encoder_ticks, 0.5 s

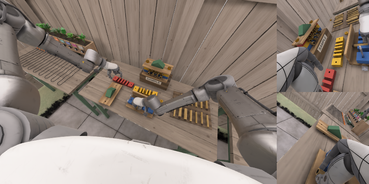R joints 66 25 -117 101 -1 -30 80, 440 90 49, 3 3 -100, 34 94 4, 5, tips 16 35 134, 17 64 136, 7 49 68, -11 47 61. L joints 95 65 -142 103 40 13 43, 606 296 204, 0 0 -100, -47 88 0, 41, tips 12 -11 134, 16 -91 136, 7 -47 80, -11 -43 71. Torso joints 904. Base. Camera 126 15 770, 54 11 -83, 19 -98 0
2796,2335,721,3196,2041,1709,2954,5,16,35,134,17,64,136,7,49,68,-11,47,61,3124,2788,431,3220,2502,2197,2534,41,12,-11,134,16,-91,136,7,-47,80,-11,-43,71,904,0,0,2048

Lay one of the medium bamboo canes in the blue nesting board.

2796,2335,721,3196,2040,1708,2954,11,15,31,134,16,68,135,7,49,68,-11,47,61,3124,2788,431,3219,2502,2197,2534,42,12,-11,134,16,-91,136,7,-47,80,-11,-43,71,904,0,0,2048
